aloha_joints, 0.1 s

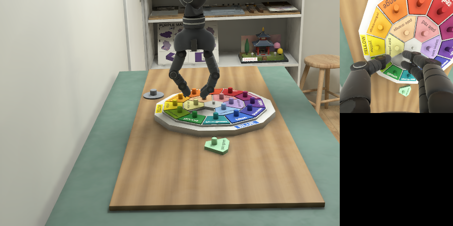R joints 127 20 -124 110 -60 26 -22, 709 -41 92, 0 0 -100, -95 -33 0, 26, tips 0 -25 176, 15 24 178, -15 23 178. Torso joints 523. Base. Camera 265 1132 510, 38 -85 -36, -92 -39 -4
[2.220, 0.347, -2.159, 1.918, -1.047, 0.451, -0.391, 0.17, 0.000, -0.025, 0.176, 0.015, 0.024, 0.178, -0.015, 0.023, 0.178, 0.523, 0.000, 0.000, 0.000]

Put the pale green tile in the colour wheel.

[2.217, 0.291, -2.120, 1.938, -1.041, 0.456, -0.314, 0.17, 0.000, -0.025, 0.176, 0.015, 0.023, 0.178, -0.015, 0.023, 0.178, 0.522, 0.000, 0.000, 0.000]
